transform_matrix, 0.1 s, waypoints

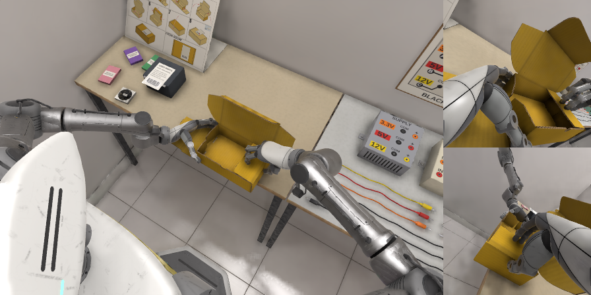R 524 -66 879, 0 29 -96, 1 96 29, 46, tips 14 21 134, 26 81 136, 7 85 136, -11 43 72. L 529 118 838, 4 -95 -30, -100 -4 0, 104, tips 7 22 126, 26 -125 126, 7 -124 128, -10 -124 125. Base. Camera 122 -209 1751, 40 28 -88, 55 -84 -2
right matrix: -1.000 0.011 0.000 0.524 0.011 0.956 0.293 -0.066 0.004 0.293 -0.956 0.879; gripper: 0.046; thumb: 0.014 0.021 0.134; index: 0.026 0.081 0.136; middle: 0.007 0.085 0.136; ring: -0.011 0.043 0.072
left matrix: 0.012 -0.999 0.040 0.529 -0.296 -0.041 -0.954 0.118 0.955 -0.001 -0.296 0.838; gripper: 0.104; thumb: 0.007 0.022 0.126; index: 0.026 -0.125 0.126; middle: 0.007 -0.124 0.128; ring: -0.010 -0.124 0.125
base: 0.000 0.000 0.000

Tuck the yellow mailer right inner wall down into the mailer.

right matrix: -1.000 0.011 -0.001 0.524 0.011 0.976 0.216 -0.063 0.003 0.216 -0.976 0.870; gripper: 0.045; index: 0.025 0.082 0.136; middle: 0.007 0.084 0.136; ring: -0.011 0.044 0.071
left matrix: 0.017 -0.999 0.038 0.529 -0.293 -0.041 -0.955 0.117 0.956 0.005 -0.293 0.838; thumb: -0.006 0.008 0.129; index: 0.025 -0.123 0.127; middle: 0.007 -0.115 0.130; ring: -0.009 -0.112 0.129
base: 0.000 -0.001 -0.001
